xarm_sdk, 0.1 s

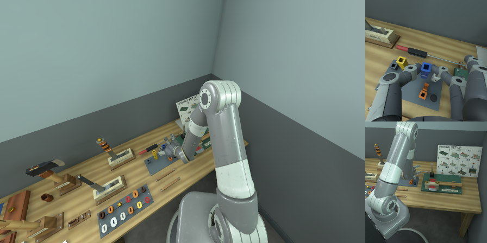R 480 349 135, 49 62 -62, 80 -61 3, 17, tips 0 -21 174, 30 100 174, 0 19 177, -30 98 175. Base. Camera 19 166 916, 68 7 -73, 10 -99 0
arm.set_servo_cartesian([480.3, 348.7, 135.4, 177.4, -51.8, 54.8])
arm.set_gripper_position(93)
arm.move_thumb(0.0, -21.3, 174.4)
arm.move_index(30.3, 99.6, 174.3)
arm.move_middle(0.0, 18.7, 177.4)
arm.move_ring(-30.3, 97.7, 175.0)
base.move(0.0, 0.0, 0.0)

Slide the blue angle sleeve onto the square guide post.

arm.set_servo_cartesian([489.5, 318.7, 175.2, 177.4, -51.9, 54.8])
arm.set_gripper_position(12)
arm.move_thumb(0.0, -7.5, 168.8)
arm.move_index(30.3, 95.6, 176.3)
arm.move_middle(0.0, -5.9, 166.1)
arm.move_ring(-30.3, 94.3, 175.8)
